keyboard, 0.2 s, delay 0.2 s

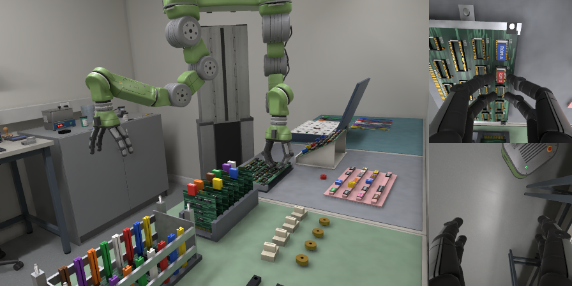R -400 285 1059, 0 100 0, 92 0 -38, 126, tips 18 -74 147, 18 74 147, -18 74 147, -18 -74 147. L 210 378 1062, -8 99 -11, 84 0 -55, 19, tips 18 18 146, 18 -18 147, -18 -13 145, -18 15 145. Base. Camera 425, -2 26 97, 100 6 0

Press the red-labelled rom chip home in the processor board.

L> a1 r2 s1 x17 thumb 0 -5 -1 index 0 4 -1 middle 0 4 0 ring 0 -5 -1
